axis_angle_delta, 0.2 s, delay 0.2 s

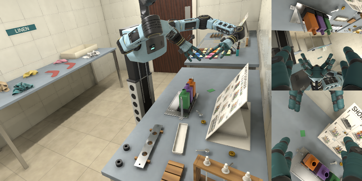R 374 92 288, 55 32 -77, 77 -55 32, 112, tips 19 -66 131, 19 66 131, -19 66 131, -19 -66 131. L 450 192 278, -38 -80 -47, 77 -56 32, 112, tips 19 65 131, 19 -64 132, -19 -64 132, -19 64 132. Base. Camera 911 -934 686, -68 57 -46, 70 69 -17

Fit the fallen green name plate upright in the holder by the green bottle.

right position: 0.0 0.0 2.9; thumb: 0.0 0.0 0.0; index: 0.0 0.0 0.0; middle: 0.0 0.0 0.0; ring: 0.0 0.0 0.0
left position: -0.2 -0.2 -2.1; rotation: 0.74 -0.50 -0.45 4.4; gripper: 9.2; thumb: 0.0 -1.2 0.0; index: 0.0 1.0 0.0; middle: 0.0 1.0 0.0; ring: 0.0 -1.0 0.0
base: 0.0 0.0 0.0
